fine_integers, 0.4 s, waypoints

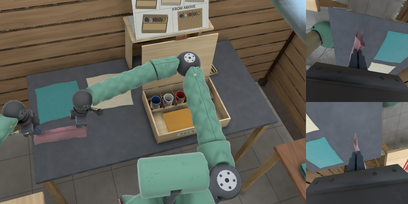R 585 229 203, 2 20 -98, -99 11 0, 2. L 605 416 202, -2 -21 -98, 99 -11 0, 2. Base. Camera -148 207 1450, 50 -24 -83, -34 -94 7
58513,22899,20283,-19899,22195,2083,217,60530,41635,20178,22235,19983,-2373,213,0,0,0

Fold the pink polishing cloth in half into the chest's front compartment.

58520,22485,20343,-19910,22208,2067,241,60491,41265,20278,22248,19990,-2349,160,3,-2,0
